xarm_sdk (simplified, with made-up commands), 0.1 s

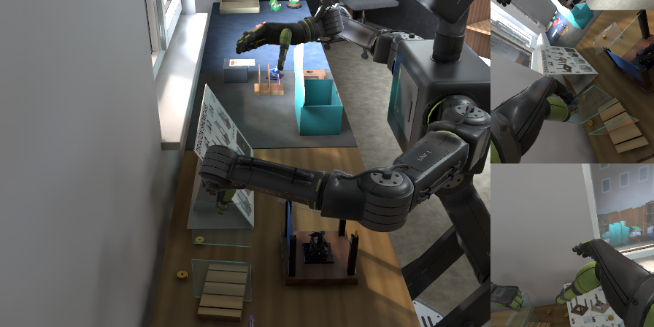R 455 -92 1278, 50 72 -47, 86 -36 35, 96, tips 15 -12 123, 21 106 124, 4 106 125, -13 107 122, -28 104 102. L 549 238 1052, 17 -8 -98, 10 99 -6, 0, tips 14 -42 124, 22 -53 125, 6 -53 125, -10 -42 56, -22 -42 51. Camera 480 1144 1754, 1 -84 -54, -100 0 -2
right.set_servo_cartesian([454.9, -92.0, 1277.7, 143.3, -53.7, 98.1])
right.set_gripper_position(850)
right.move_thumb(14.9, -12.0, 123.1)
right.move_index(21.1, 105.6, 124.2)
right.move_middle(3.9, 106.3, 125.3)
right.move_ring(-12.5, 106.7, 121.6)
right.move_little(-28.1, 104.4, 102.2)
left.set_servo_cartesian([549.4, 237.7, 1051.6, -176.2, 10.3, 175.1])
left.set_gripper_position(0)
left.move_thumb(14.1, -42.0, 123.9)
left.move_index(22.1, -53.4, 125.3)
left.move_middle(6.2, -53.3, 125.3)
left.move_ring(-10.4, -41.9, 56.0)
left.move_little(-21.9, -41.8, 51.1)

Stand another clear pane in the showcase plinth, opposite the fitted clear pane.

right.set_servo_cartesian([455.3, -92.2, 1277.3, 143.2, -53.7, 98.2])
left.set_servo_cartesian([514.8, 237.0, 1087.6, -176.2, 10.3, 175.9])
left.move_thumb(21.0, -83.2, 98.2)
left.move_index(19.0, -32.9, 114.7)
left.move_middle(4.3, -32.4, 111.7)
left.move_ring(-10.6, -42.1, 55.7)
left.move_little(-21.1, -41.0, 51.8)
